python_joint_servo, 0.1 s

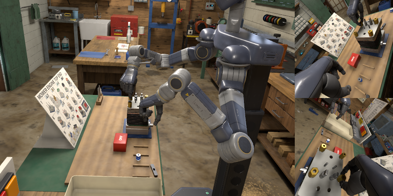R joints 35 67 -68 93 80 -76 -21, 484 -44 194, -1 0 -100, 32 95 0, 2, tips 9 34 123, 17 59 125, 7 44 63, -10 41 56, -22 42 51. L joints 79 55 -60 121 74 -94 -8, 394 266 223, 0 0 -100, -82 57 0, 19, tips 14 -24 124, 15 -72 125, 6 -44 74, -10 -40 66, -21 -39 60. Torso joints 642. Base. Camera 456 1158 722, -4 -91 -41, -100 2 6
right.servo_j([0.603, 1.161, -1.192, 1.622, 1.388, -1.335, -0.366])
right.gripper.move(0.002)
right.move_thumb(0.009, 0.034, 0.123)
right.move_index(0.017, 0.059, 0.125)
right.move_middle(0.007, 0.044, 0.063)
right.move_ring(-0.010, 0.041, 0.056)
right.move_little(-0.022, 0.042, 0.051)
left.servo_j([1.380, 0.958, -1.046, 2.105, 1.297, -1.633, -0.146])
left.gripper.move(0.019)
left.move_thumb(0.014, -0.024, 0.124)
left.move_index(0.015, -0.072, 0.125)
left.move_middle(0.006, -0.044, 0.074)
left.move_ring(-0.010, -0.040, 0.066)
left.move_little(-0.021, -0.039, 0.060)
torso.move(0.642)
base.move(0.000, 0.000, 0.000)

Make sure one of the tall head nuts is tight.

right.servo_j([0.599, 1.164, -1.190, 1.614, 1.398, -1.339, -0.382])
right.gripper.move(0.000)
right.move_thumb(0.017, 0.052, 0.116)
right.move_index(0.019, 0.044, 0.118)
right.move_middle(0.007, 0.045, 0.063)
right.move_little(-0.021, 0.042, 0.051)
left.move_thumb(0.015, -0.024, 0.124)
left.move_index(0.015, -0.071, 0.126)
